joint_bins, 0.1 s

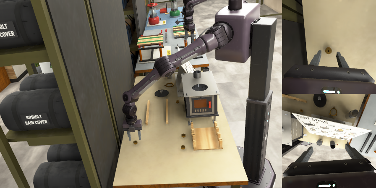R joints 131 49 -133 101 -75 23 87, 491 -299 390, 0 0 -100, 74 -67 0, 110. L joints 66 50 -119 43 -45 20 36, 468 542 47, 0 0 -100, -86 -50 0, 51. Torso joints 842. Base. Camera -421 1506 1061, 55 -68 -48, -81 -57 -14

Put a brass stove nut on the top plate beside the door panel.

128 128 128 128 128 128 128 255 128 128 128 128 128 128 128 117 128 128 128 128
